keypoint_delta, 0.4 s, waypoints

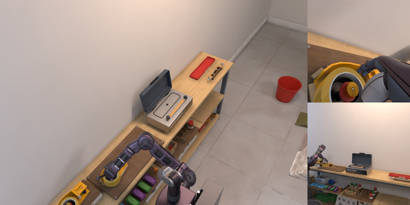R -318 1516 867, -1 100 1, -24 -1 97, 76, tips 12 -5 105, 20 82 106, 6 84 106, -9 34 56, -18 33 50. Base. Camera 2390, -2 72 70, 100 3 0

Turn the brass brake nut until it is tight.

R561445534473492475445498476t500498500i500503499m500502500r500500500l500500499
